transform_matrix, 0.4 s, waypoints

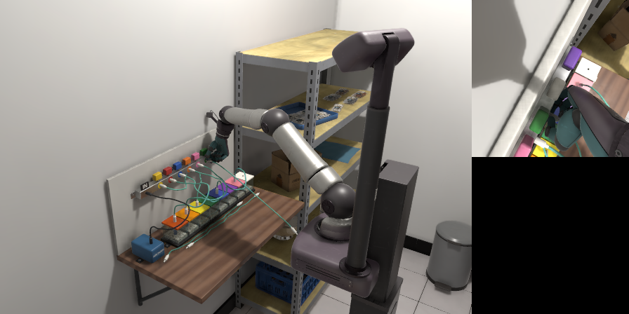R 730 -179 1069, 27 69 -67, 4 -71 -71, 0, tips 14 36 106, 18 56 109, 7 45 62, -10 43 56, -22 42 51. Base. Camera -328 1153 1854, 51 -76 -41, -83 -56 0
matrix: 0.961 0.043 0.272 0.730 -0.163 -0.706 0.689 -0.179 0.221 -0.707 -0.672 1.069; gripper: 0.000; thumb: 0.014 0.036 0.106; index: 0.018 0.056 0.109; middle: 0.007 0.045 0.062; ring: -0.010 0.043 0.056; little: -0.022 0.042 0.051
base: 0.000 0.000 0.000

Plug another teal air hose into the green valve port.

matrix: 0.959 0.059 0.277 0.727 -0.155 -0.708 0.689 -0.179 0.237 -0.704 -0.670 1.073; thumb: 0.020 0.056 0.093; index: 0.024 0.036 0.093; middle: 0.007 0.045 0.063; ring: -0.010 0.044 0.055
base: 0.001 0.000 0.000
